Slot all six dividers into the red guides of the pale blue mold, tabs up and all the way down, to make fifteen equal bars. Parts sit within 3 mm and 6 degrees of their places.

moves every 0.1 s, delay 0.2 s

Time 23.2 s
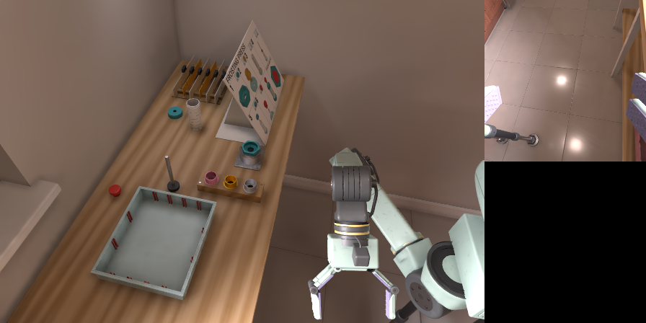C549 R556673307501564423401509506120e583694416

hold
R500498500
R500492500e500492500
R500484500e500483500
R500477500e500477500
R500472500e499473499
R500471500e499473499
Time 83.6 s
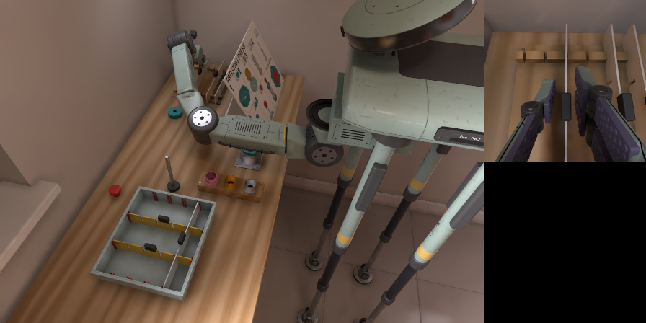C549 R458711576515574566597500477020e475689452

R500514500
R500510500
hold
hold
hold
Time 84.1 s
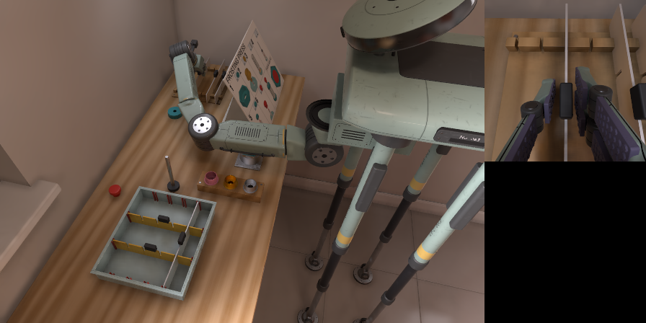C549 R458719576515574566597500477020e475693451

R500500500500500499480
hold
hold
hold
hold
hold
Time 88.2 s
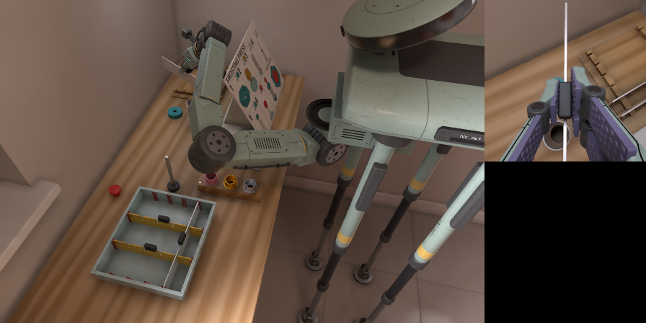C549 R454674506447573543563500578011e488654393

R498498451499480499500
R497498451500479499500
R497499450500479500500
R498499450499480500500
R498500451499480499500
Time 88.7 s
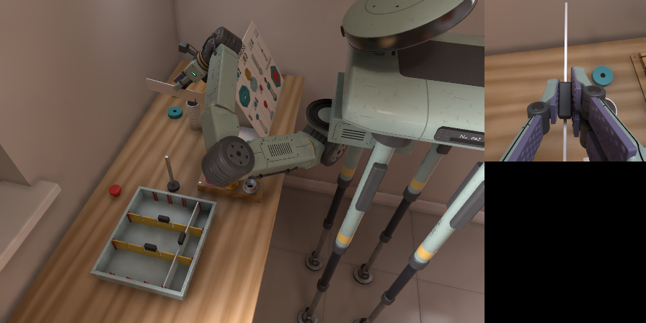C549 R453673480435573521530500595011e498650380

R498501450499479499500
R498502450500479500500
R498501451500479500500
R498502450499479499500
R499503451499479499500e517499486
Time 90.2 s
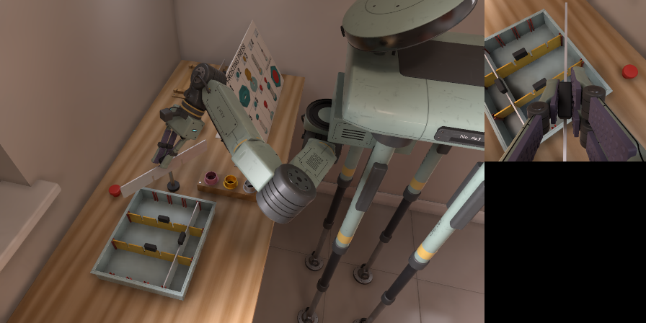C549 R451680404452573451429500570011e527648358

R500517455499480500500
R500520457499480500500e506499498
R500525462500481500500e505494501
R500529468500481500500e499499501
R500526479500485500500
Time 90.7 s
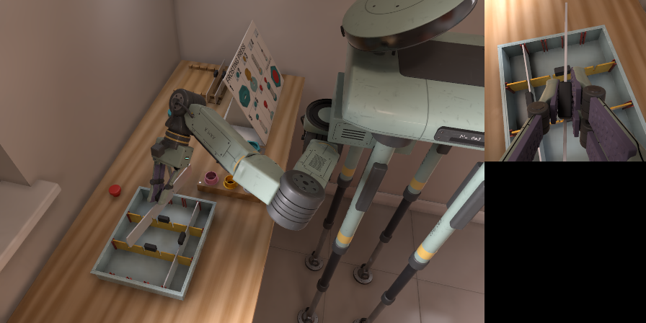C549 R450690380473573437408500539011e531649356

R500520490500490500500
R500512497500495500500
R500505500
R500501501
R500500501500500500500
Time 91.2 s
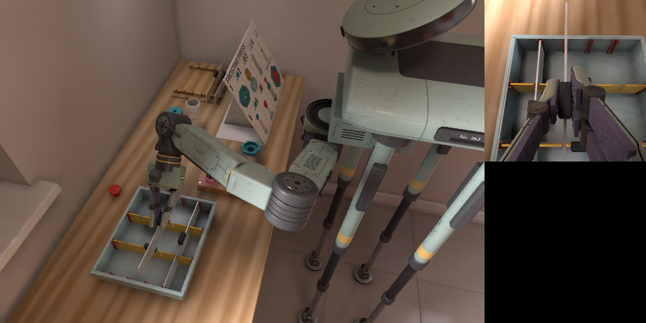C549 R450699374484573433403500523011e528651356

hold
hold
R500508500
R500516499
R500518499
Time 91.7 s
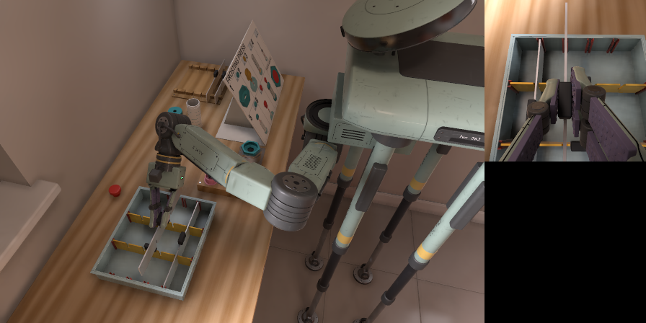C549 R450700375484573433403500523011e528652356

R500515500
R500511500
R500508500
R501507500501499500500
R501508501
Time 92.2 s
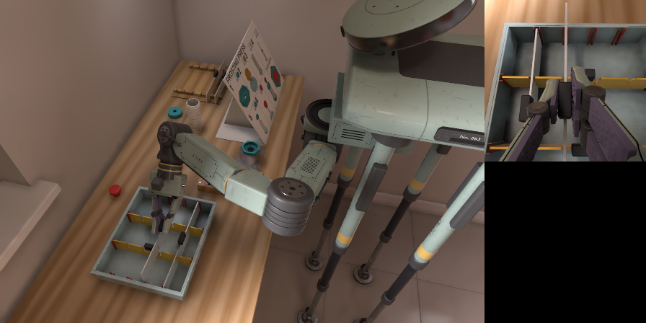C549 R450708374484573433403500523011e527655355

R500511500
R499513500
R500515500
R500515500
R500513500e498502500
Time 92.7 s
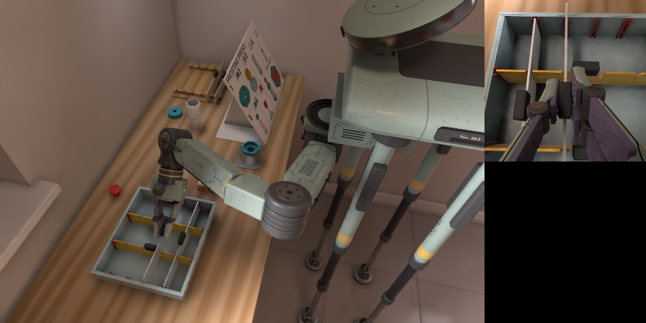C549 R451714374485573434403500523011e526658355

R500511500e499497501
R500507501e499492503
R500505500500500500510e500491503
R500502500500500500509e500494502
Re500497501
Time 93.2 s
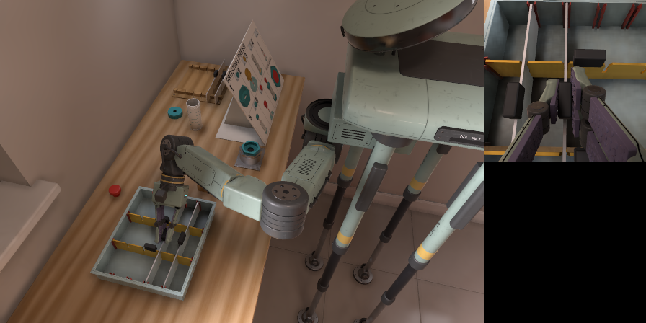C549 R450719374485573433403500523011e525656355

hold
R500500500
hold
hold
R500493500
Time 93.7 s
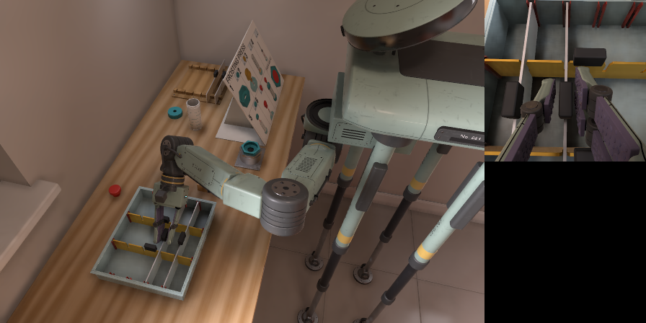C549 R450719374485573434403500523020e525656356

R500483500500501500500
R500468500500502500500
R499457502500504500500e512483502
R498453509500510500500e514488499
R496455517500517500500e512496497
R494460526499520500500e507495499
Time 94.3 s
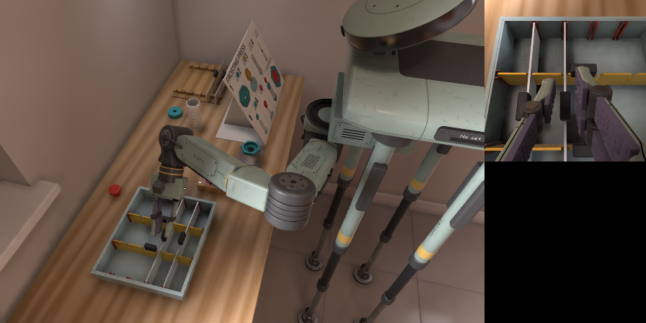C549 R450705375482573434404500527020e530649356

R492467534499521500500e501493503
R491473541499521500500e494495505
R491476544500521500500e488501505
R491480546500520500500e486501505
R492484546500520500500
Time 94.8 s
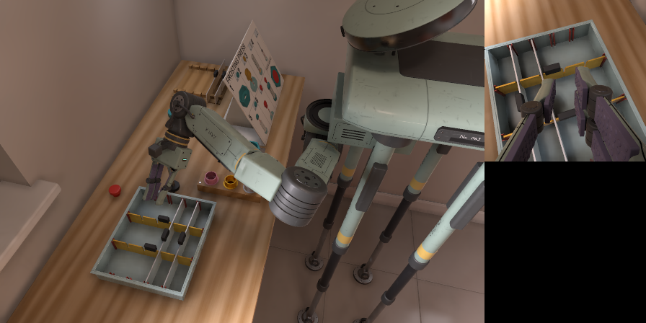C549 R447687392459573445420500559020e530648357

R493487548500521500500e484502507
R494488549500521500500e481507506
R494490549500521501500e480506508
R495492549500520501500e481503510
R497493549500520500500
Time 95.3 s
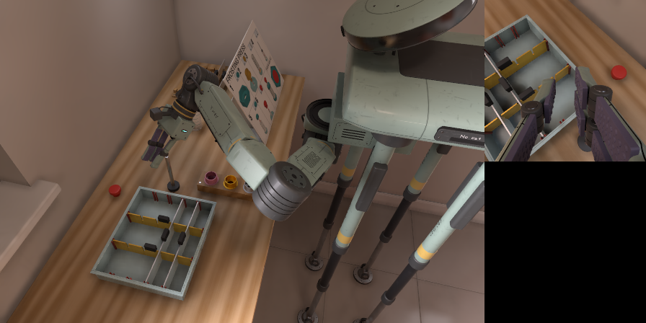C549 R443679416442573463446501584020e521649361

R498494550501520500500
R498495551501521500500
R499496550500521500500
R500496550500521500500
R502497550500520500500
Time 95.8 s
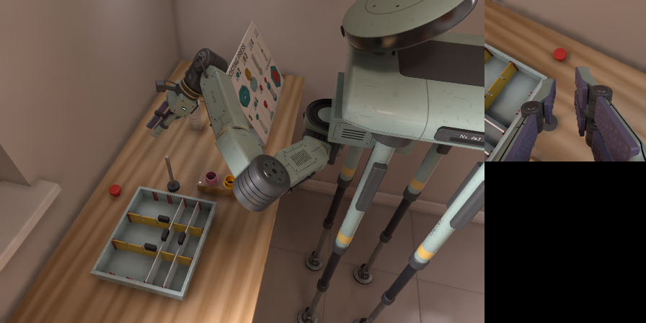C549 R442676442433573486480500598020e511649368

R503499550501520500500
R503500549501520500500
R504501550501521500500
R506501550500521501500
R507501548500520501500
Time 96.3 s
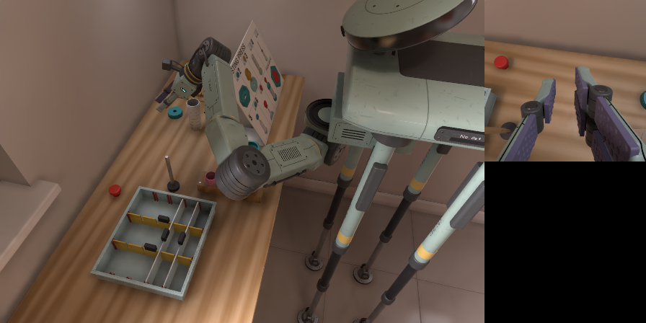C549 R443674468432573511516500599020e501651376

R507501544501518500500
R505502533501514500500
R503502521501509500500
R501501509
R500500502500501500500
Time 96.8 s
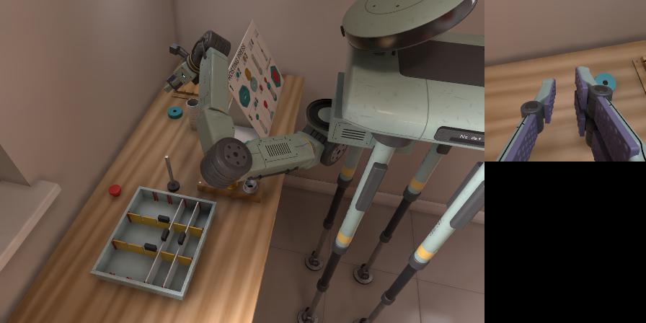C549 R446675490438572531545501589020e493654384

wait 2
R500500500
R501501503500502500500
R503506511499506498500
R505512523497512496500e491502513
R508517535495518494500e487501520
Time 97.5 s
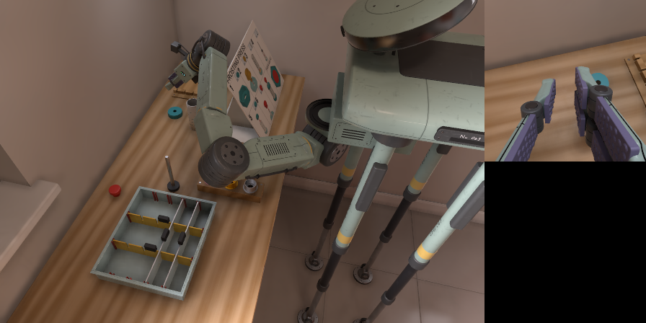C549 R447676492440573533549501587020e492654385

R512521546495524494500e484501527
R517524555495529493500e482502533
R521526561497532493500e481503538
R524525564499533494500e482504542
R527523566501534495500e484503544
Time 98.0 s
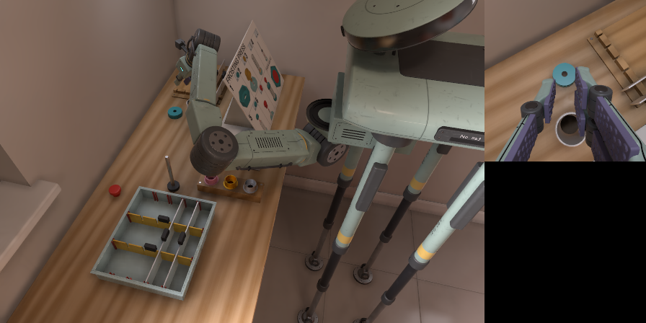C549 R453686514464581546579500562020e484655400

R529521569504534497500e486504547
R528518567507532499500e489503547
R526516562508528500500e492504545
R522512555509523502500e495503541
R519509549509519503500e498502536
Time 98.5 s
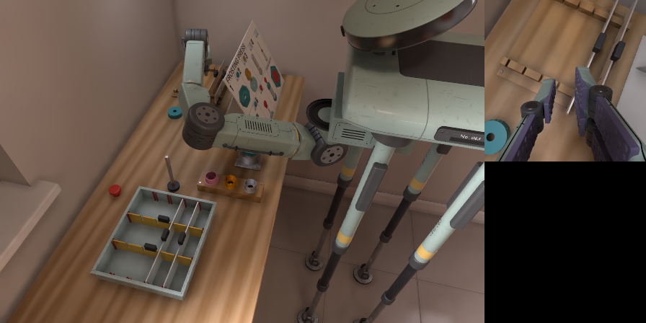C549 R466697548500580560599493508020e477656425

R515507541508516503500e499503532
R511505531507512503500e500502523
R507504521505508502500e501500515
R504502511503503502500e501499507
Re500501502
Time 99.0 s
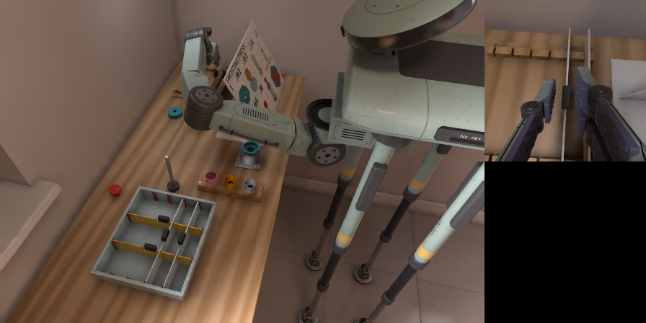C549 R474702570516573567598499478020e477657440

R500500500501500500500
hold
hold
R500509500
R500519499
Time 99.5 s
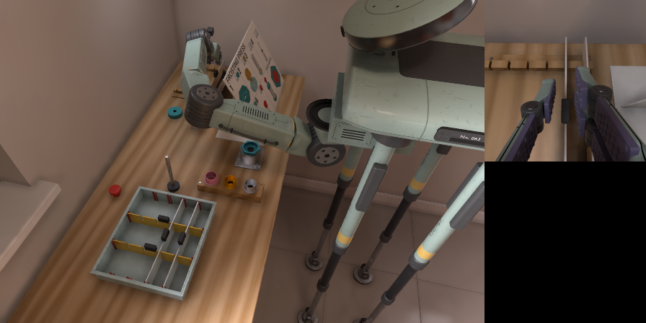C549 R475702571516571568597500477020e477658440

R500528499
R500529500
R500526500
R500522500
R500515500
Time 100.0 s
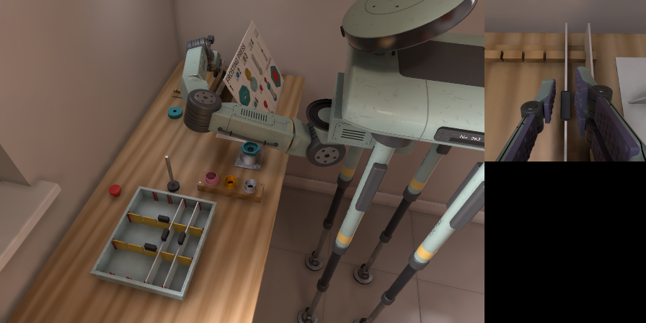C549 R475713571516571568597500477020e475664440

R500509500
R500504500
hold
hold
R500499500499500500480
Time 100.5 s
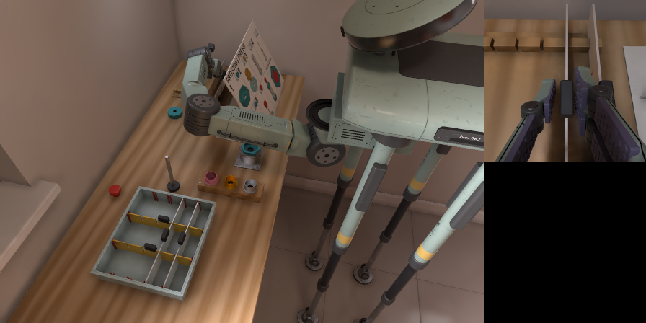C549 R475719571516571568597500477020e475666440

hold
R500500500500500500500
hold
hold
hold
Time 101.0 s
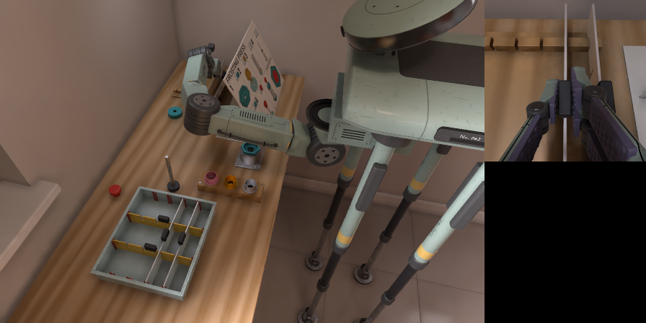C549 R475719571516572568597500477012e475665440

hold
hold
R500500500
R500497500
R500492500
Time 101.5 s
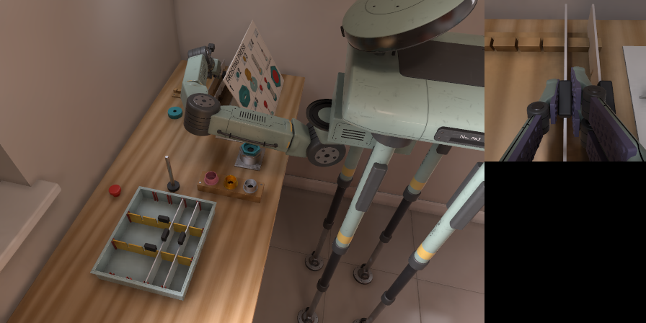C549 R475719571516572568597500477011e475665440

R500483500
R500475500
R500467500
R500464500
R500468500e505483499
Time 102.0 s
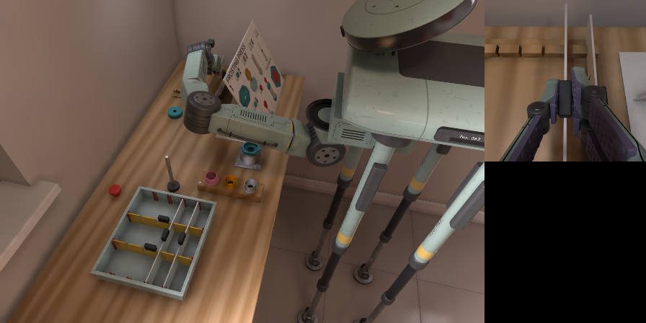C549 R475711571516572568597500477011e476661440

R500476500
R500487500
hold
hold
hold
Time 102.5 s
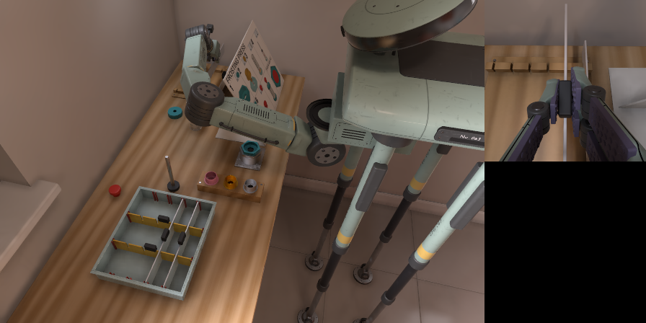C549 R475699571516572568597500477011e478656440

R499494499500498500500
R498487497500495500500
R493478488500489500500e505484484
R488473479500485500500e504487476
R482473470500482500500e503493469
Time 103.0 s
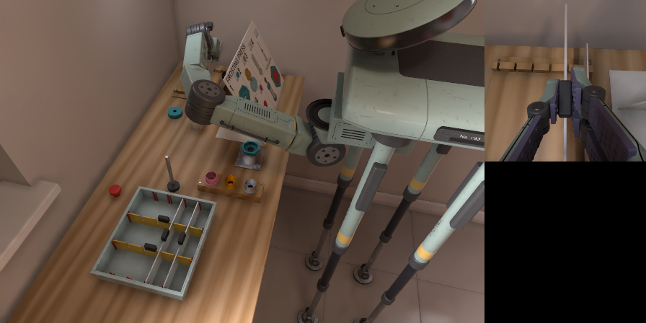C549 R474694569511572569599500485011e479652437

R479476465500481500500e502499466
R478479461500480500500e501504464
R478481459500479500500e500509466
R478484457500479500500e502508467
R479487457499480499500e503508470
